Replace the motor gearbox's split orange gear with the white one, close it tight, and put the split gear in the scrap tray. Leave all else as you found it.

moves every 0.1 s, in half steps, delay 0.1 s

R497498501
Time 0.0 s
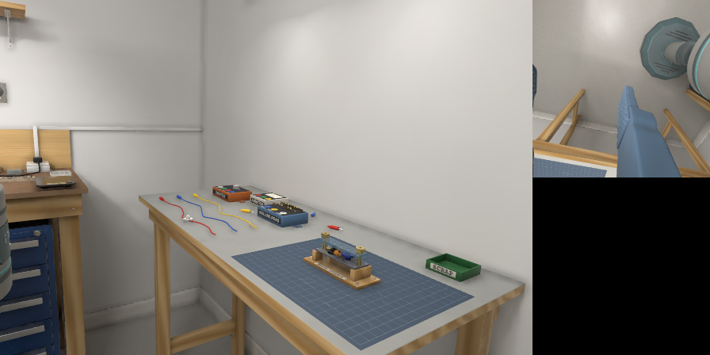C509 R389528374500600499447501585090e334410430

B501498500
B504492500
B507484500
B511476500
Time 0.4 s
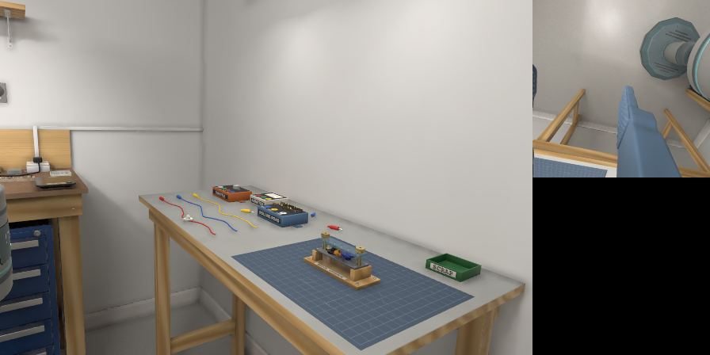C509 R389528374500600499447501585090e335410430

B515468500
B519461499
B522454499
B525448499
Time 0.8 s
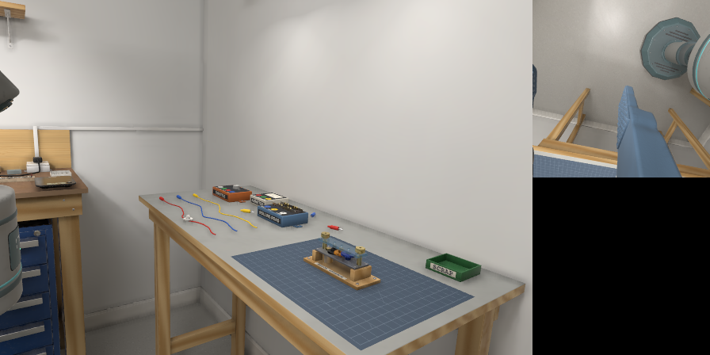C509 R401528366500600499447501585090e346410422

B527443500
B529439500
B531435500
B532432499
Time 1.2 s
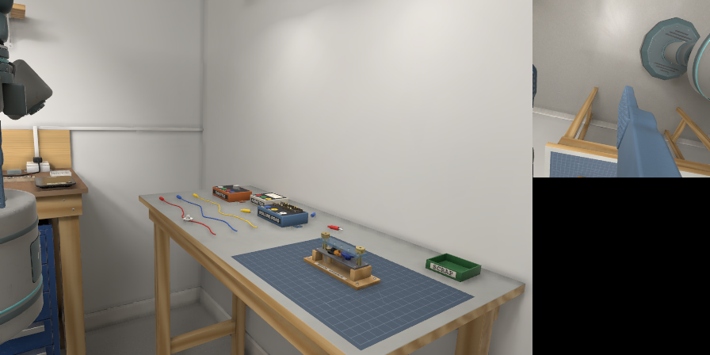C509 R421528353500600499447501585090e367410409

B533431499
B533431499
B532432499
B531433499
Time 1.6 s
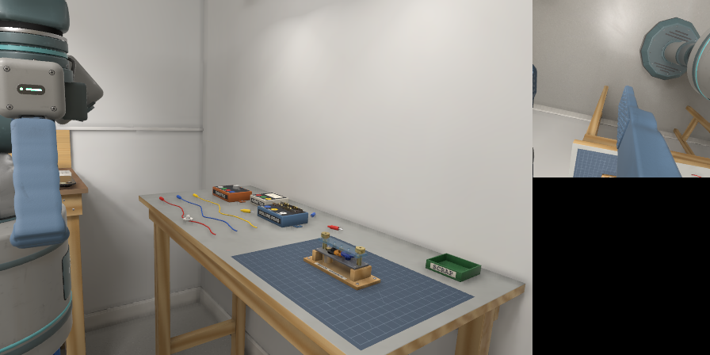C509 R450528334500600499447501585090e393410393

B530436500
B529440500
B527445500
B524450499
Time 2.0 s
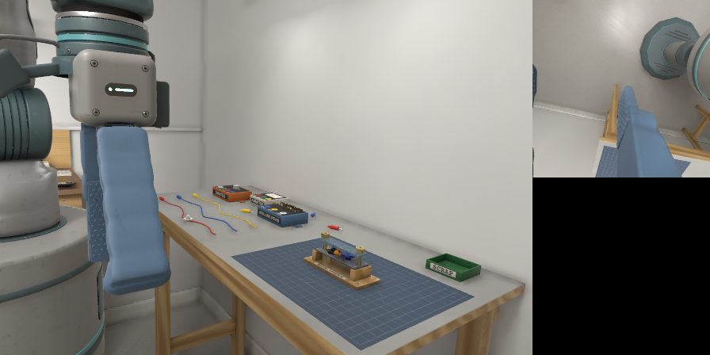C509 R474528319500600499448501585090e416410377

B521456499
B517463499
B514470500
B510478500
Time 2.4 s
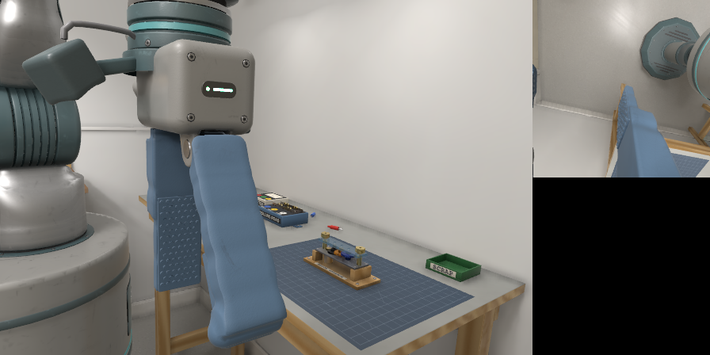C509 R489528308500600499448501585090e433410366

B507486500
hold
hold
hold
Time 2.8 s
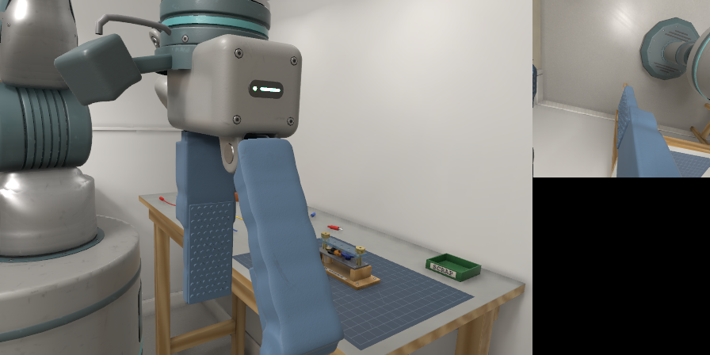C509 R494528305500600499448501585090e439410362

hold
hold
hold
hold
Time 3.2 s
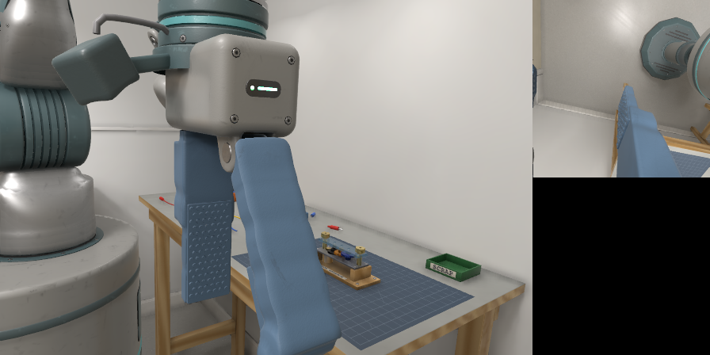C509 R494528305500600499448501585090e439410362

R499498504500502500460
R507502522500514500460
R520506544502528501460
R533512572502546501460
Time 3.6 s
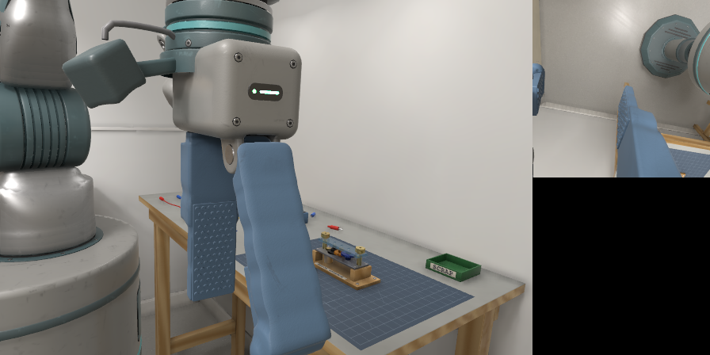C509 R494529307500600499451501587084e440410362

R542514593504558501465
R546518605504566501500
R549518604504568500500
R549518604504568500500
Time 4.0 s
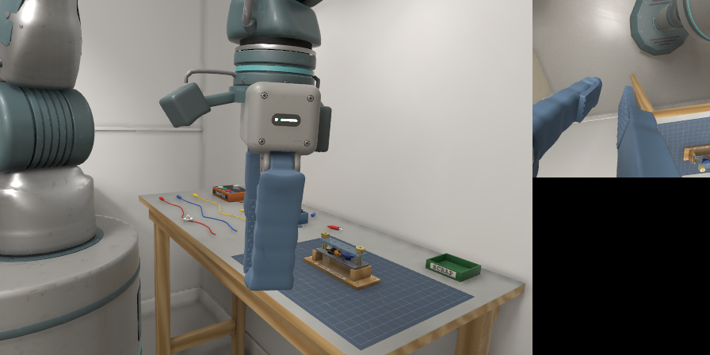C509 R504532326499600501492499600026e443410367

R549518604507568498500
R549518604505568498500
R549520604505568498500
R549520604506566496500
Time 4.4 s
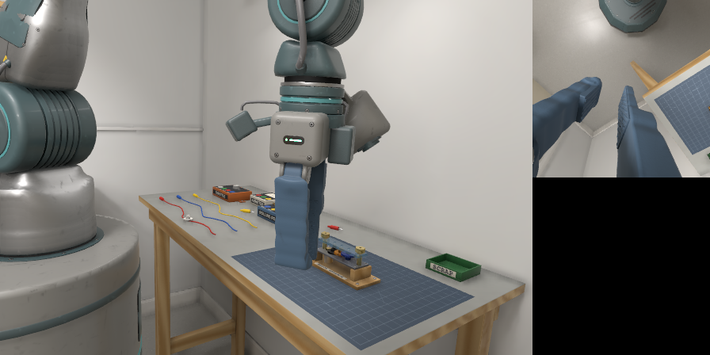C509 R515537346501600504538496592026e447410371

R551520604504566495500
R551520603504568495500
R551522603504568495500
R549522602504568495500
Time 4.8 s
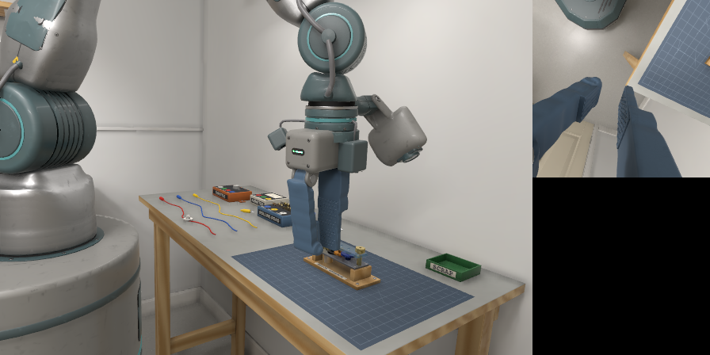C509 R524541365505600505572493569026e453412377

R549522602502568494500
R551522603502568494500
R552522601502568494500
R550522600500568494500
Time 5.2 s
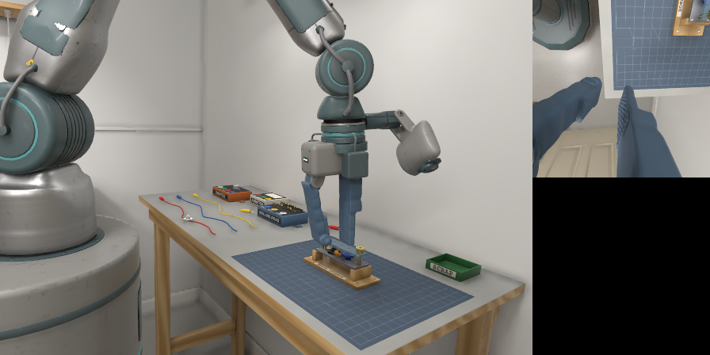C509 R536546387510599502597490523026e461415385

R550524600500568494500
R547526601500568494500
R548528599500568496500
R547530597498566495500
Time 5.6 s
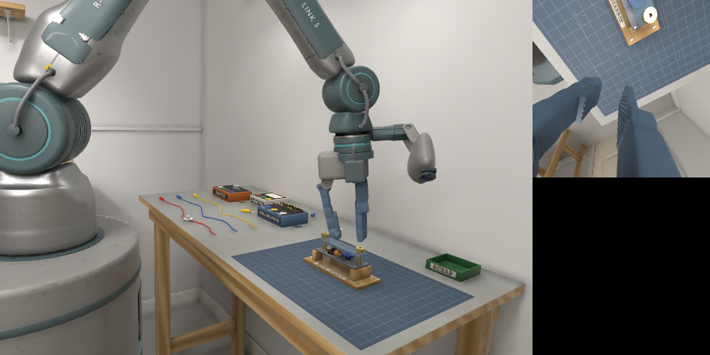C509 R547552408513599496596486476026e470420395

R547532592498566495500
R535534577498556495500
R526532557500544496500
R512524530501526498500
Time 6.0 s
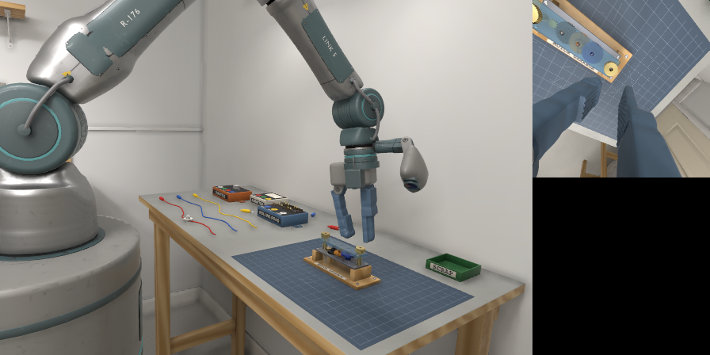C509 R556559425513599489578483440026e480430407

R504514508501510498500
R498506499
hold
hold
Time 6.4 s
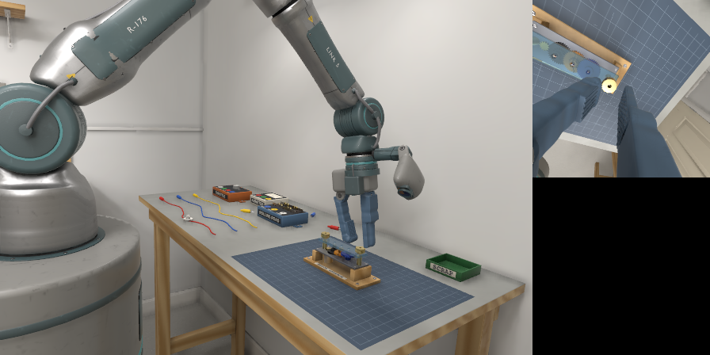C509 R557562427513598488573482434026e483433411

hold
hold
hold
R496494499
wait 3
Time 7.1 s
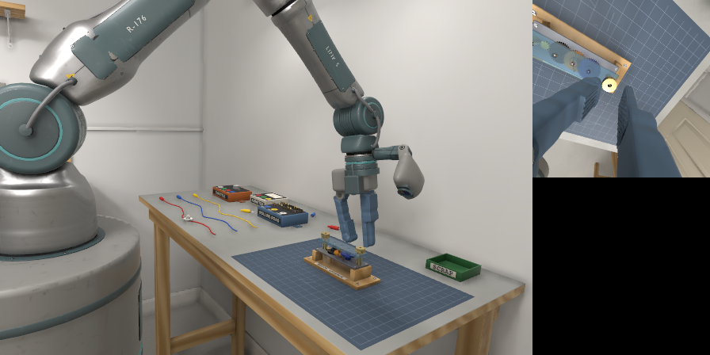C509 R557562427513598488573483434026e483433410

hold
R500504506
R500512511
R500520511
R498520506
R497516501
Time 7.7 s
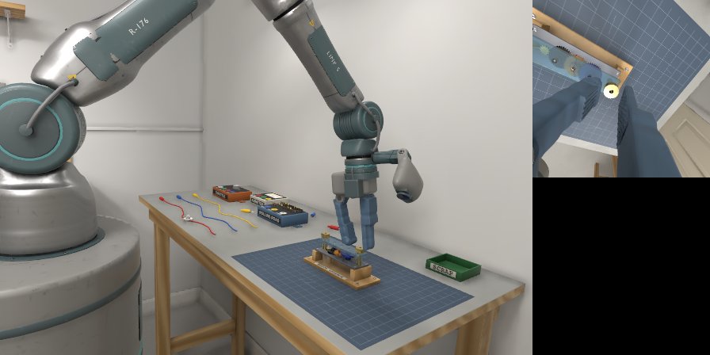C509 R557564429513598488573483434026e485435412

R496510500
hold
R498500499
R498498499
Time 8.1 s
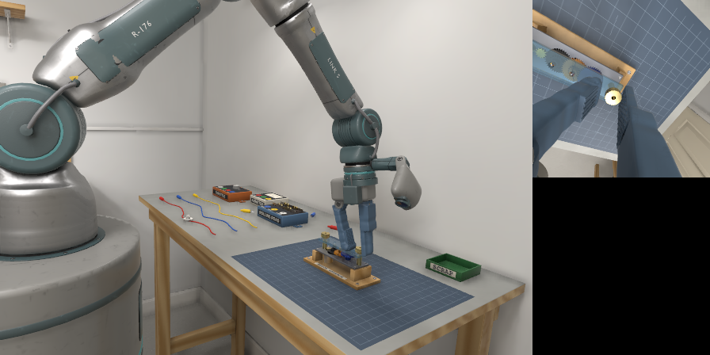C509 R557567429513598488573483434026e486436412

R498498499500500500474
hold
hold
hold
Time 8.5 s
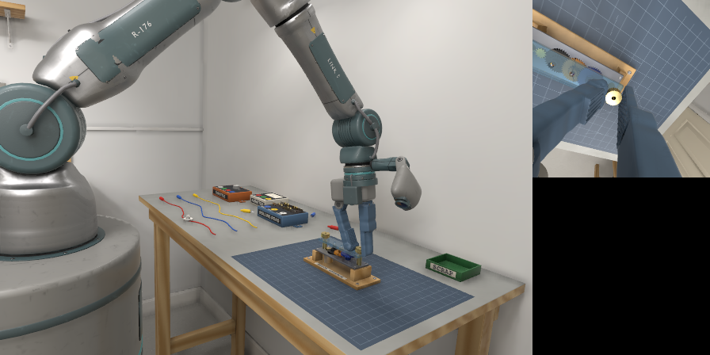C509 R557567429513598488573483434019e486436412

hold
hold
R500496504502454501500
R502498507502408501500
R501498509503386499500
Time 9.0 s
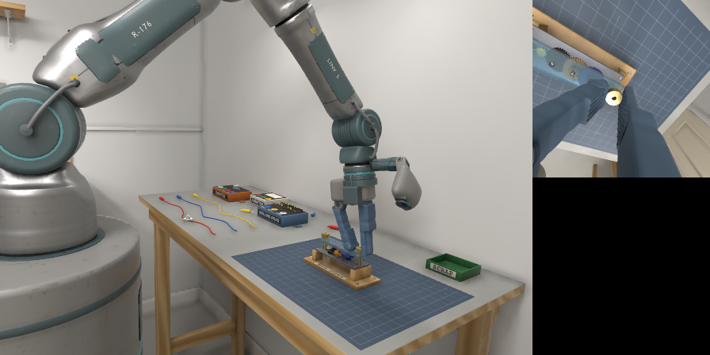C509 R557567429513599490579483441018e486436412

R500498511501390498500
R498496510501392498500
R496496509501396498500
R495496509501396498500
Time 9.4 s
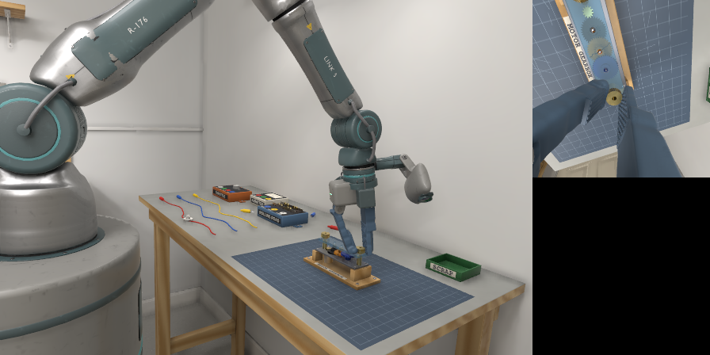C509 R558567431517599502598483513017e485434409

R493496508501396498500
R491496507502394501500
R489496507502388501500
R487496506503380499500
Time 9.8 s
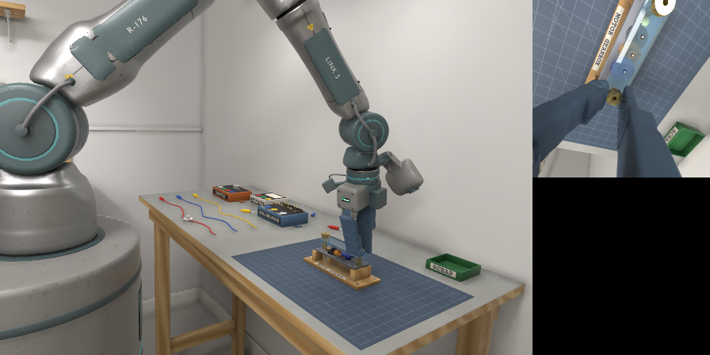C509 R557567433512598512571483568017e486435406

R486496503501374498500
R485496501503372499500
R485496499503370499500
R486496497502370501500
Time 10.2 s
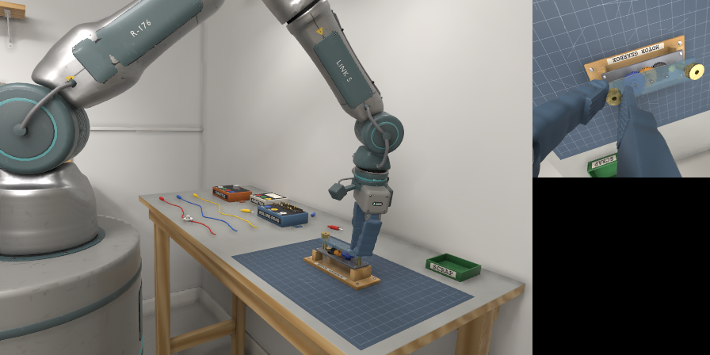C509 R554567433497599517486483597017e489438405

R488496493500372500500
R490498492503372499500
R491498490503372499500
R493498489503372499500
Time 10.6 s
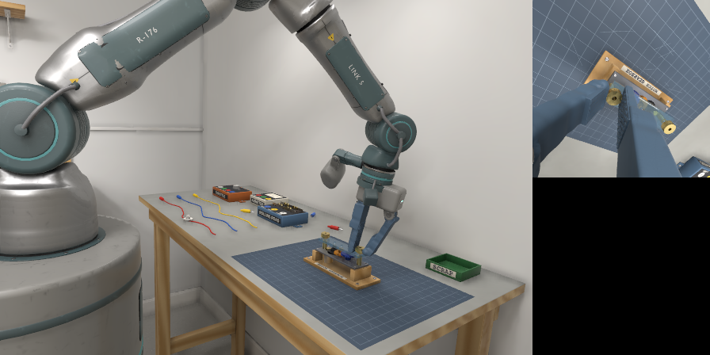C509 R553567432486598510421483559017e492442407

R496498488500372500500
R498498489500372500500
R502498490500372500500
R504498491501372498500
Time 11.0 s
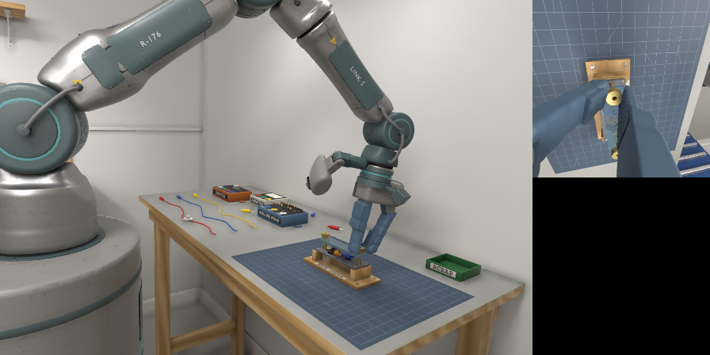C509 R552567430484598494408482464017e493443411

R505498491503372499500
R507498494502374501510
R506498496500404500508
R501498498500452500500
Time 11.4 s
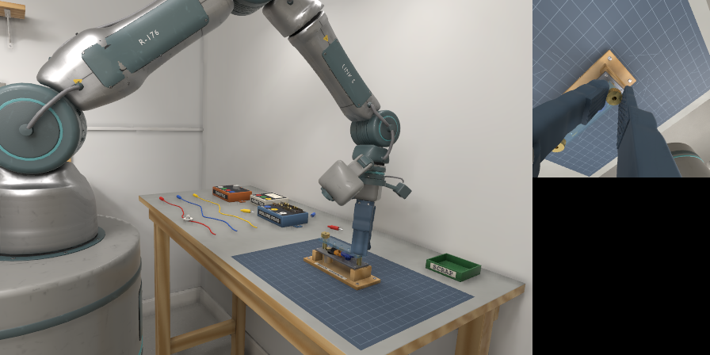C509 R554567428494599484470483406017e490441413

hold
R497498501500500500500
R496498500500532500500
R489496500500580500500
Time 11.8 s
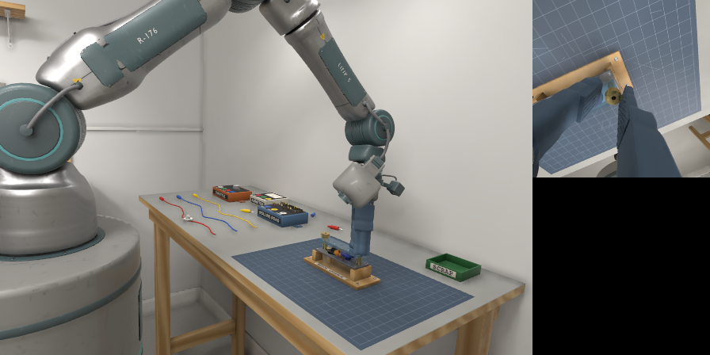C509 R554567428498598483491483402025e489441414

R485496501498616499500
R485496505498626499500
R488496510500628500500
R491496514500628500500
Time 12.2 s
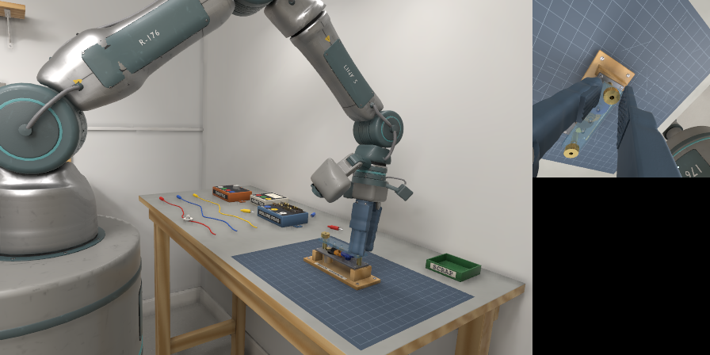C509 R552567429488598487431483429025e491442412

R493498512499628502500
R496498516499628502500
R501498515500628500500
R501496513500628500500
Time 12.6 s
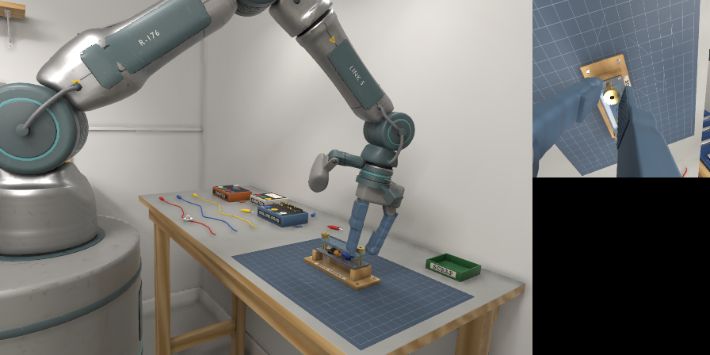C509 R551567431482598499402482499025e493443409

R504496512500626500500
R509496510498628499500
R512498509498628499500
R511498504498628499500
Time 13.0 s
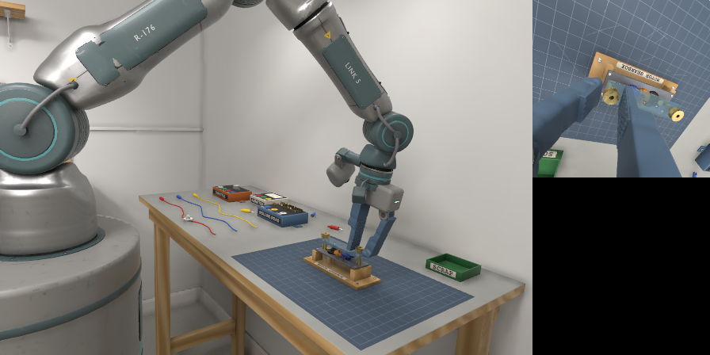C509 R553567434490598514446483582025e491440406

R513496500499626497500
R511496498499626497500
R510498497498624499500
R508498495498618499500
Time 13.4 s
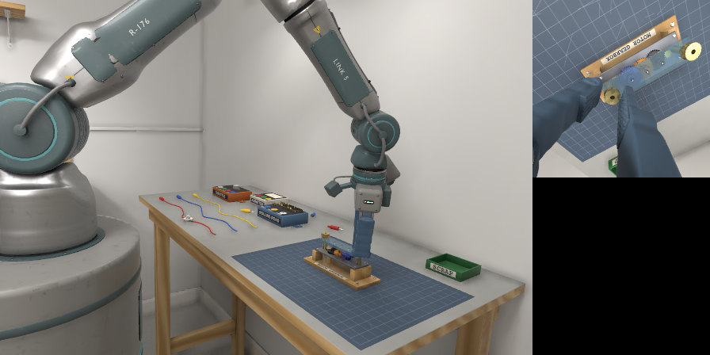C509 R556567434505599516530483594025e488436405

R507498492498612499500
R506496489499608497500
R502496488498608499500
R499498487498608499500
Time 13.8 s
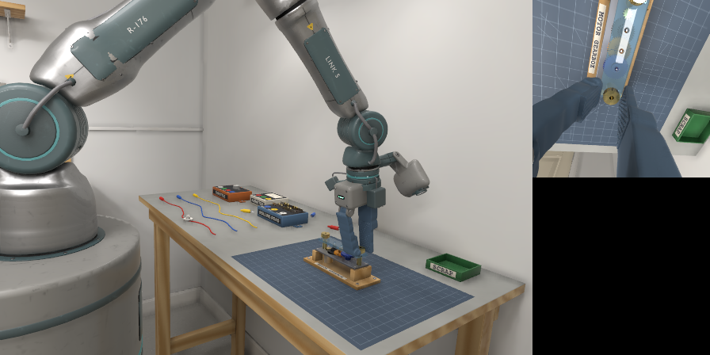C509 R558567433514599509584483552025e485434407

R499498487498608499500
R496498488498610499500
R492498488498616499500
R490498492498600499475
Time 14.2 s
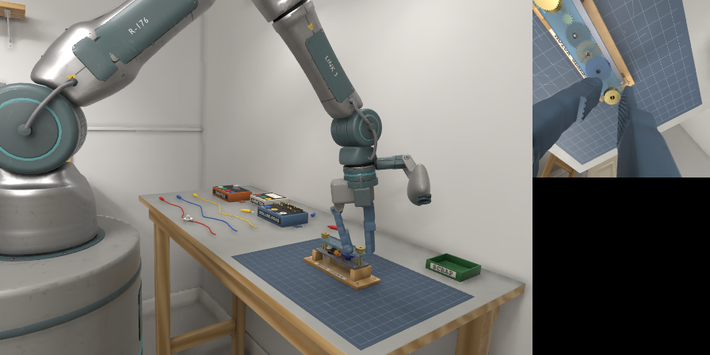C509 R558567430517599496595483472025e485435410

R493498497498556499500
R496498499499518502500
hold
R499498497500500500500
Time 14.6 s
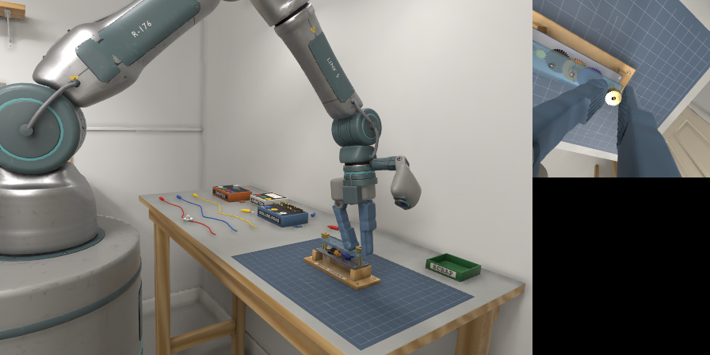C509 R557567429513598488573483433019e486436412

hold
hold
hold
R499498502500452500500
R502498507502406501500
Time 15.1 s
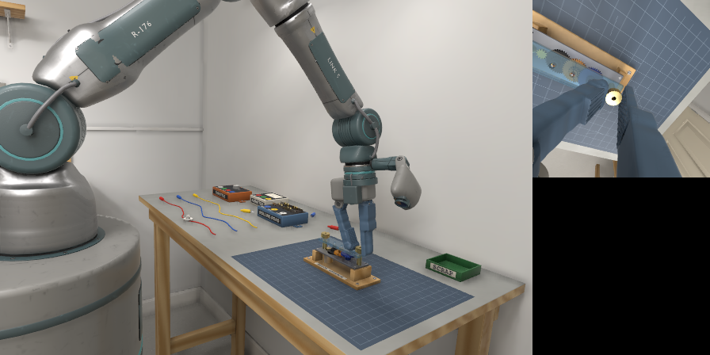C509 R557567429513598489574483435018e486436412

R500498511502384501500
R498498510500388500500
R496498509501392498500
R495498509503396499500
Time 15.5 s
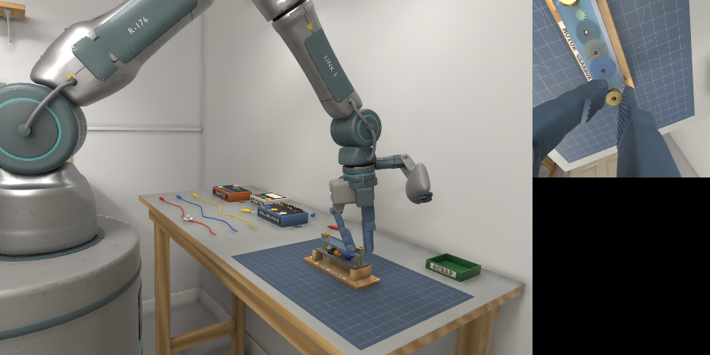C509 R558567431517599499598483495018e485434410

R493498508503398499500
R493498508500396500500
R491498507501394498500
R489498507503388499500
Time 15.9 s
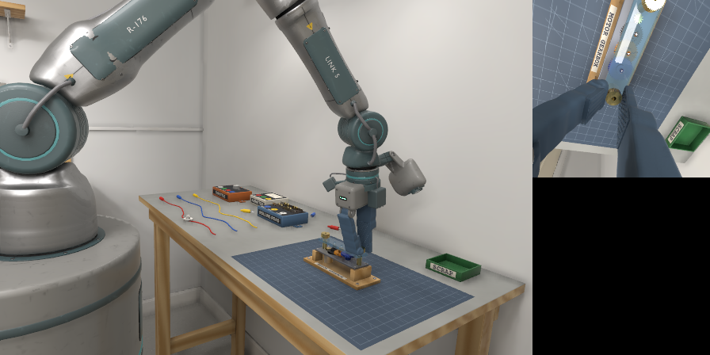C509 R557567433513599511577483562018e486434407

R488498504503380499500
R486498503502374501500
R485498501502372501500
R485498499503370499500
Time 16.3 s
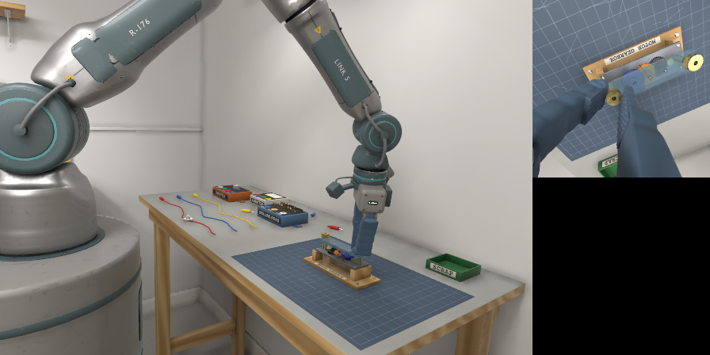C509 R555567434501599517508483598018e488437405

R486498497503370499500
R488498493503372499500
R490498492502372501500
R493498491502372501500
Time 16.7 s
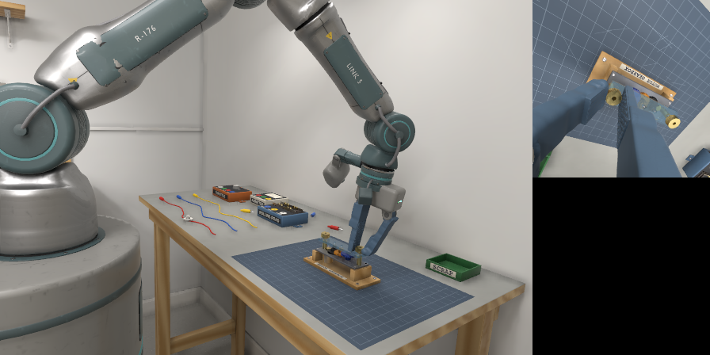C509 R553567432486598511421483559018e492441406

R493498489500372500500
R498498489501372498500
R500498489501372498500
R502498490502372501500
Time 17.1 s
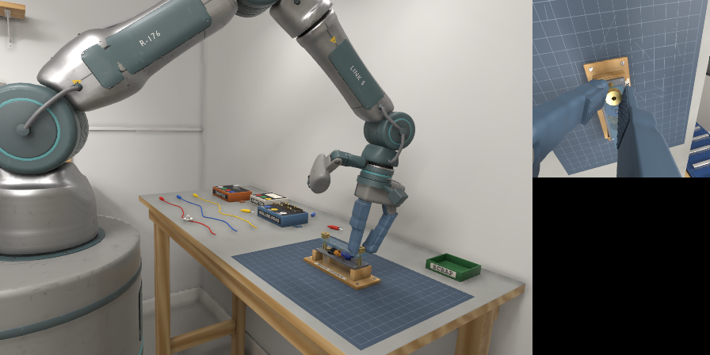C509 R552567430483598496405483475018e493443410

R504498491502372501500
R505498493502372501500
R507500494501374498510
R505500498501404498507
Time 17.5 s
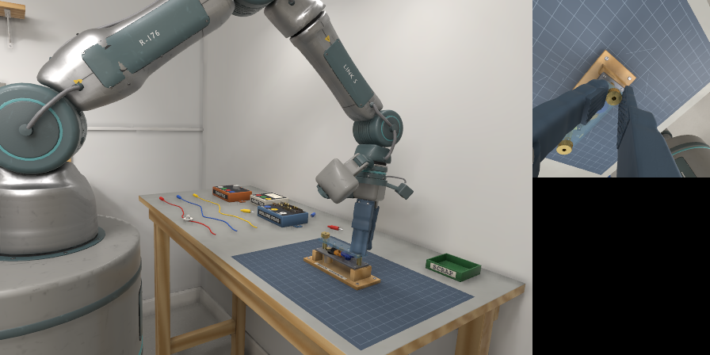C509 R554567428492598484460482410018e491442413

R501500498500450500500
hold
R499498502
R496496500501532498500
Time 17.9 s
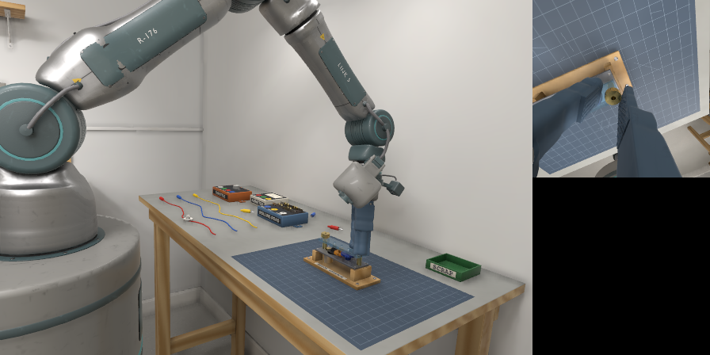C509 R554567428498598482491482402025e489441414

R489494500501580498500
R484494503500618500500
R485496507500628500500
R488498510499628502500
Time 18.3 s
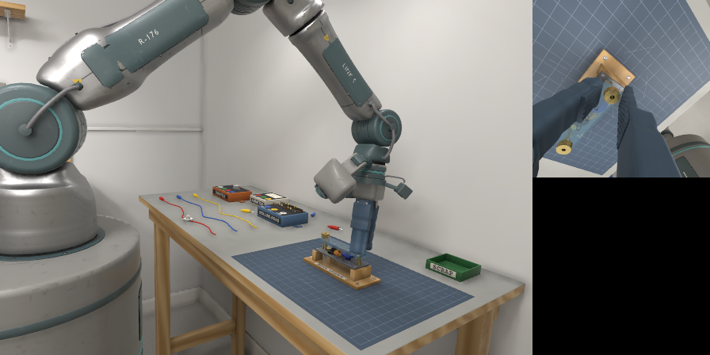C509 R553567428491599485449483416025e490442413

R491498514500628500500
R493498512500628500500
R496496516500628500500
R499496515499628502500
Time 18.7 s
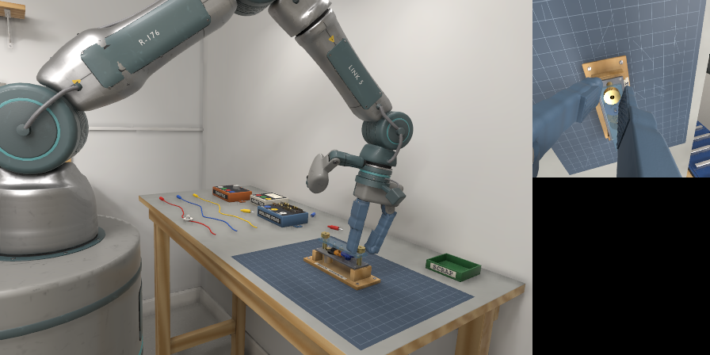C509 R552567431483599500401483498025e492443410

R503498514499628502500
R506498513500628500500
R509496510501628498500
R511496506498626499500
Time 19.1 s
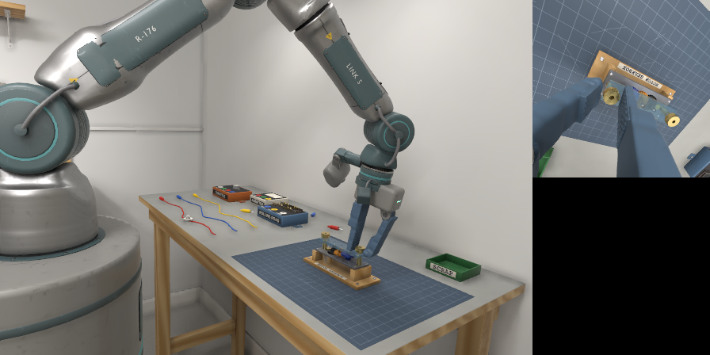C509 R552567433487598512429482569025e492441406

R511498504498626499500
R512498502498628499500
R511496500498628499500
R510496495498624499500
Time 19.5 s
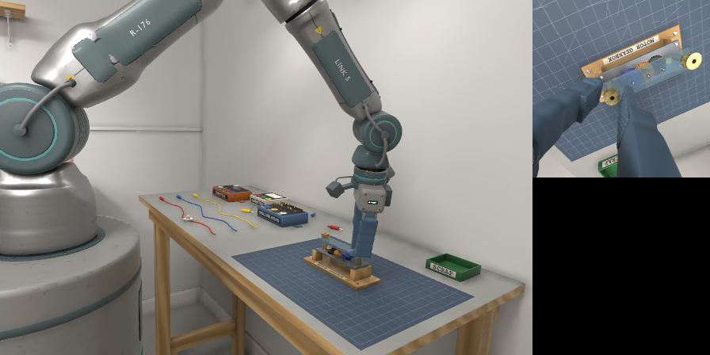C509 R555567434501599517509483598025e489437405

R509498493499618497500
R506498489499612497500
R505496491498608499500
R502496490498606499500
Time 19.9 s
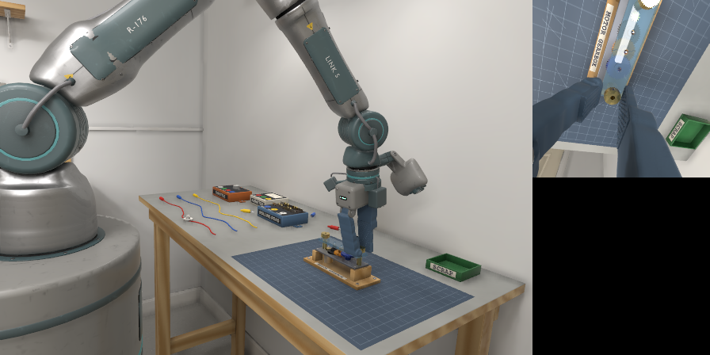C509 R558567432515598510584483552025e486434407

R502498488498608499500
R499498487498608499500
R496498488498610499500
R492498488497616501500
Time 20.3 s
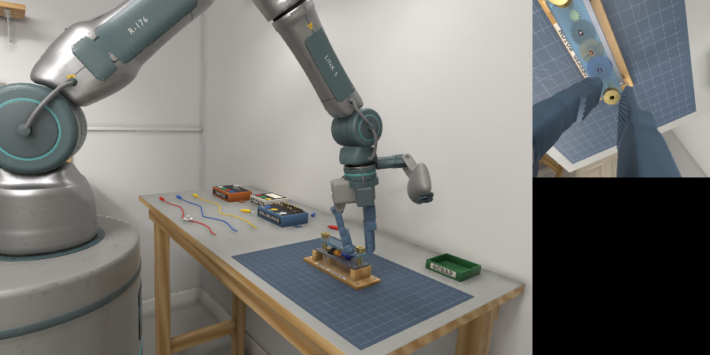C509 R558567430517599497597483482025e485435410

R490498492497600501475
R493498495498558499500
hold
R496498499
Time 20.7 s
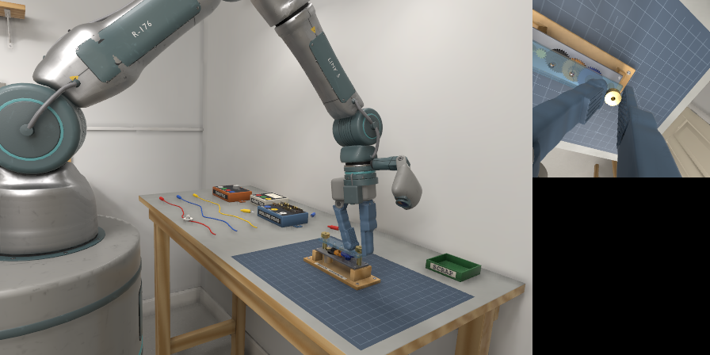C509 R557567429513598488572483433019e486436412

hold
hold
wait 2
R499498502502452501500
R500498506502406501500
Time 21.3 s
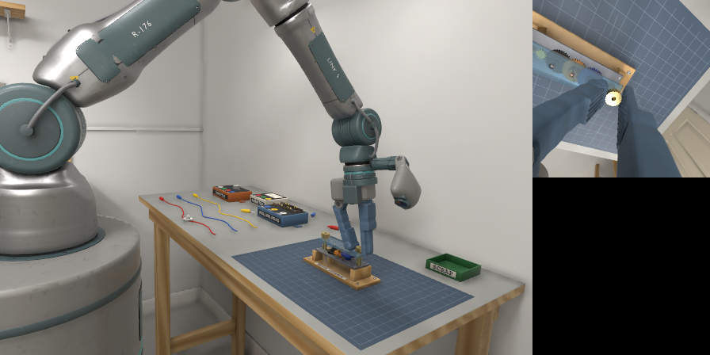C509 R557567429513598488572482433019e486436412

R501498509502384501500
R498498510500388500500
R496498509500392500500
R495498509500396500500
